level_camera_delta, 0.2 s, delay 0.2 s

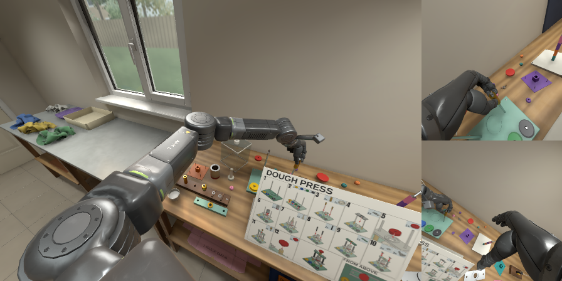R 515 147 251, 0 100 0, 42 0 91, 96, tips 15 -12 123, 21 106 124, 4 106 125, -13 107 122, -28 104 102. L 391 451 456, 24 95 -19, -70 4 -71, 9, tips 14 -36 124, 24 -58 125, 6 -60 125, -10 -43 56, -22 -42 51. Base. Head 40 36. Camera 644, 0 59 80, 100 1 0

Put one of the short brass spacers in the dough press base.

R500500500 L499542500491500490491t502485495i498508497m500509496r500500500l500500500 E500500
